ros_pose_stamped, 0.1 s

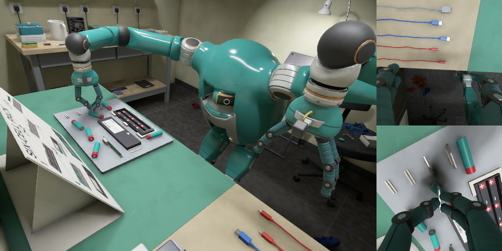R 546 -309 885, -7 3 -100, -92 38 7, 0, tips 0 -7 145, 12 8 146, -12 8 146. L 441 419 1036, 0 0 -100, 0 -100 0, 126, tips 0 75 145, 12 -74 147, -12 -74 147. Base. Camera 855 503 1324, -63 -58 -52, -72 69 10
right_pose: {position: {x: 0.5457, y: -0.3087, z: 0.8854}, orientation: {x: 0.557, y: -0.829, z: -0.030, w: 0.022}}
right_gripper: {position: 0.0000}
right_thumb: {thumb_x: 0.0000, thumb_y: -0.0067, thumb_z: 0.1451}
right_index: {index_x: 0.0115, index_y: 0.0078, index_z: 0.1461}
right_middle: {middle_x: -0.0115, middle_y: 0.0079, middle_z: 0.1461}
left_pose: {position: {x: 0.4414, y: 0.4188, z: 1.0365}, orientation: {x: 1.000, y: 0.000, z: 0.000, w: 0.000}}
left_gripper: {position: 0.1261}
left_thumb: {thumb_x: 0.0000, thumb_y: 0.0751, thumb_z: 0.1454}
left_index: {index_x: 0.0115, index_y: -0.0741, index_z: 0.1465}
left_middle: {middle_x: -0.0115, middle_y: -0.0741, middle_z: 0.1465}
base: {forward: 0.0000, left: 0.0000, turn_left: 0.000}

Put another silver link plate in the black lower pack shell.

right_pose: {position: {x: 0.5140, y: -0.2597, z: 0.8857}, orientation: {x: 0.396, y: -0.917, z: -0.035, w: 0.015}}
right_thumb: {thumb_x: 0.0000, thumb_y: 0.0048, thumb_z: 0.1394}
right_index: {index_x: 0.0115, index_y: -0.0003, index_z: 0.1426}
right_middle: {middle_x: -0.0115, middle_y: 0.0002, middle_z: 0.1428}
left_pose: {position: {x: 0.4414, y: 0.4187, z: 1.0366}, orientation: {x: 1.000, y: 0.000, z: 0.000, w: 0.000}}
base: {forward: 0.0000, left: -0.0001, turn_left: 0.000}
